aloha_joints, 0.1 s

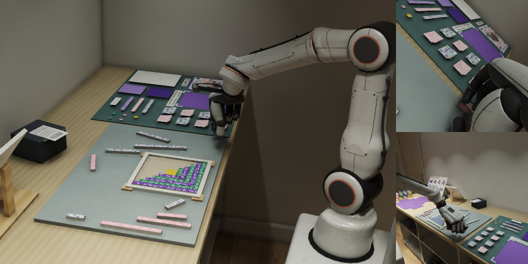R joints 24 -4 123 -50 45 56, 494 -264 39, 0 2 -100, 42 -91 -2, 16, tips 24 40 154, 24 93 157, 9 62 105, -14 57 94, -30 56 85. Torso joints 321. Base. Camera 101 1226 782, 26 -86 -43, -95 -32 6
[0.410, -0.071, 2.150, -0.876, 0.786, 0.982, 0.12, 0.024, 0.040, 0.154, 0.024, 0.093, 0.157, 0.009, 0.062, 0.105, -0.014, 0.057, 0.094, -0.030, 0.056, 0.085, 0.321, 0.000, 0.000, 0.000]

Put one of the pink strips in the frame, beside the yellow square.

[0.427, -0.016, 2.122, -0.965, 0.840, 1.109, 0.12, 0.024, 0.040, 0.154, 0.024, 0.093, 0.157, 0.009, 0.062, 0.105, -0.014, 0.057, 0.094, -0.031, 0.056, 0.084, 0.321, 0.000, 0.000, 0.000]
